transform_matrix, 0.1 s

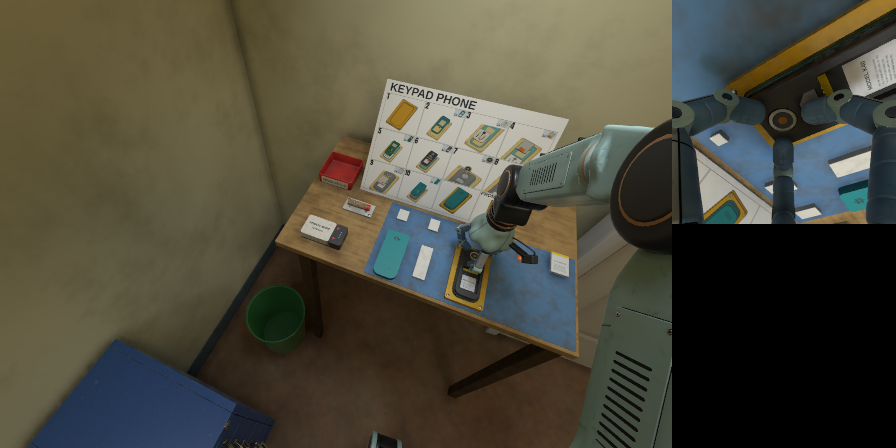R 514 51 23, 0 1 -100, -46 89 0, 32, tips 0 -25 133, 21 12 133, -21 11 133. Base. Camera 41 235 693, 54 20 -82, 35 -94 0
matrix: -0.890 -0.456 0.004 0.514 -0.456 0.890 0.006 0.051 -0.006 0.003 -1.000 0.023; gripper: 0.032; thumb: 0.000 -0.025 0.133; index: 0.021 0.012 0.133; middle: -0.021 0.011 0.133
base: 0.000 0.000 0.000

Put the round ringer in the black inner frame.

matrix: -0.884 -0.468 0.005 0.516 -0.468 0.884 0.005 0.047 -0.007 0.003 -1.000 0.033; gripper: 0.049; thumb: 0.000 -0.029 0.133; index: 0.028 0.016 0.133; middle: -0.028 0.016 0.132
